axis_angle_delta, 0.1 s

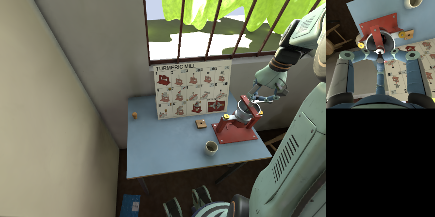R 297 -321 251, 0 1 -100, 84 54 0, 13, tips 0 -15 132, 12 7 132, -13 7 132. Base. Camera 49 183 676, 60 -23 -77, -35 -94 0

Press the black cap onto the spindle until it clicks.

position: 0.0 0.0 -0.4; rotation: -0.50 0.87 0.02 0.2; gripper: 0.0; thumb: 0.0 0.4 -0.3; index: -0.6 -0.5 -0.5; middle: 0.7 -0.5 -0.4
base: 0.0 0.0 0.0
